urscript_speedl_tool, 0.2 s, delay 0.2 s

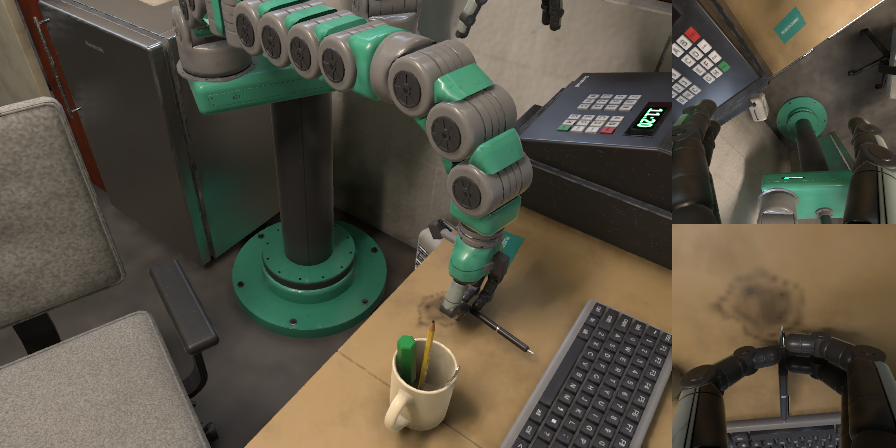R 198 651 533, 3 100 -5, 71 1 70, 3, tips 0 -12 129, 12 8 130, -12 9 130. L 263 325 824, 0 100 0, -97 0 -26, 126, tips 0 75 145, 12 -74 147, -12 -74 147. Camera 1428, 0 67 75, 100 0 0

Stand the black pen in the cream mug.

speedl(in_tool([0.004, -0.045, -0.157, 0.56, -0.09, -0.82]), a=5) # right
rq_move(255) # right
set_thumb([0.000, 0.000, 0.000]) # right
set_index([0.000, 0.000, 0.000]) # right
set_middle([0.000, 0.000, 0.000]) # right
speedl(in_tool([-0.144, -0.101, -0.052, 0.00, 0.00, 0.00]), a=5) # left
rq_move(0) # left
set_thumb([0.000, 0.000, 0.000]) # left
set_index([0.000, 0.000, 0.000]) # left
set_middle([0.000, 0.000, 0.000]) # left
